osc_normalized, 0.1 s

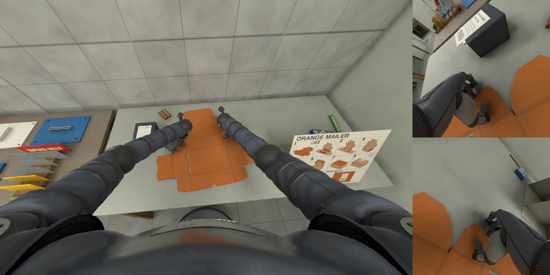R 593 -155 2, -3 16 -99, 20 -97 -17, 18, tips 17 24 106, 17 72 108, 6 43 74, -10 40 66, -22 39 60. L 528 172 1, 3 -17 -99, 20 -97 17, 18, tips 17 -24 107, 17 -72 108, 6 -44 74, -10 -40 66, -21 -39 60. Base. Head 0 58. Camera 118 0 766, 53 0 -85, 0 -100 0

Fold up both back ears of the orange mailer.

[-0.003, -0.002, 0.022, 0.000, 0.000, 0.000, 0.64, 0.000, 0.000, 0.000, 0.000, 0.000, 0.000, 0.000, 0.000, 0.000, 0.000, 0.000, 0.000, 0.000, 0.000, 0.000, 0.000, -0.003, 0.025, 0.000, 0.000, 0.000, 0.65, 0.000, 0.000, 0.000, -0.001, 0.006, 0.000, 0.000, 0.000, 0.000, 0.000, 0.000, 0.000, 0.000, 0.000, 0.000, 0.000, 0.000, 0.000, 0.000, 0.000]
